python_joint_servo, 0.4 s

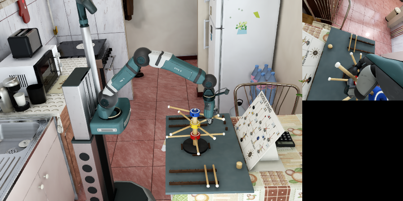R joints 7 36 81 63 111, 649 -44 252, 29 53 -80, -37 -71 -60, 12, tips 17 28 107, 18 66 108, 6 44 71. Torso joints 637. Base. Camera 531 -1474 1192, -13 86 -50, 99 11 -8
arm.servo_j([0.119, 0.628, 1.414, 1.094, 1.941])
arm.gripper.move(0.012)
arm.move_thumb(0.017, 0.028, 0.107)
arm.move_index(0.018, 0.066, 0.108)
arm.move_middle(0.006, 0.044, 0.071)
torso.move(0.637)
base.move(0.000, 0.000, 0.000)

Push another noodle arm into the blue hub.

arm.servo_j([0.125, 0.619, 1.414, 1.103, 1.940])
arm.gripper.move(0.011)
arm.move_middle(0.006, 0.044, 0.073)
